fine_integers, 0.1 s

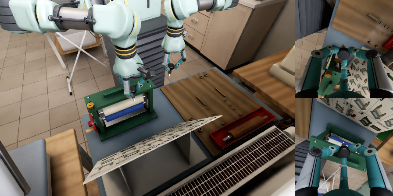R 482 -268 981, 0 1 -100, -20 -98 -1, 28, tips 0 -21 146, 19 11 146, -20 12 146. L 423 -37 953, 0 1 -100, 65 76 1, 28, tips 0 21 146, 19 -11 146, -19 -11 146. Base. Camera 839 -422 1369, -56 34 -75, 54 84 -2
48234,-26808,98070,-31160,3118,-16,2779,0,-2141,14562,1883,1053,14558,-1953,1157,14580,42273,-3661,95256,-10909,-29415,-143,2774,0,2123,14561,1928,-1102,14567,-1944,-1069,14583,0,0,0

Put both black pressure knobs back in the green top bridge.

44679,-33482,101607,-31083,-3698,30,1283,0,-753,13899,185,66,13667,-153,-43,13580,42575,-10821,98427,-4149,-31105,-21,1311,0,646,13894,-5,-5,13515,8,17,13527,-1,2,1
